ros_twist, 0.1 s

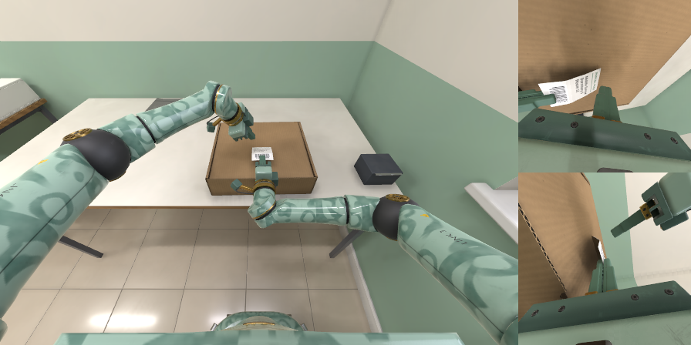R 590 -12 138, 100 2 -6, 6 2 100, 0. L 681 27 171, 35 -40 -85, 93 2 38, 0. Base. Head 0 49. Camera 154 0 566, 66 0 -75, 0 -100 0

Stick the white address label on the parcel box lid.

right_twist: {linear: {x: -0.001, y: 0.000, z: -0.038}, angular: {x: 0.00, y: 0.00, z: 0.00}}
right_gripper: {position: 0.000}
left_twist: {linear: {x: 0.003, y: -0.064, z: -0.048}, angular: {x: 0.00, y: 0.00, z: 0.00}}
left_gripper: {position: 0.000}
cmd_vel: {linear: {x: 0.000, y: 0.000}, angular: {z: 0.00}}
head: {pan: 0.00, tilt: 0.00}
